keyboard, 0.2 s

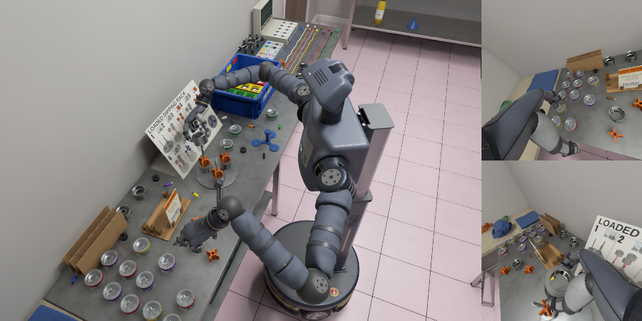R -224 1062 1118, 30 67 -67, -95 17 -25, 56, tips 15 10 125, 23 80 125, 6 81 125, -10 43 56, -22 41 51. L -169 994 575, -2 99 11, 99 0 17, 80, tips 15 1 125, 24 -94 125, 6 -94 126, -10 -40 66, -21 -39 59. Base. Camera 1305, -3 74 67, 100 4 0

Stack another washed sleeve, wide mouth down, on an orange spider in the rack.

R> d3 f5 w5 i5 q3 j6 x15 L> d1 s2
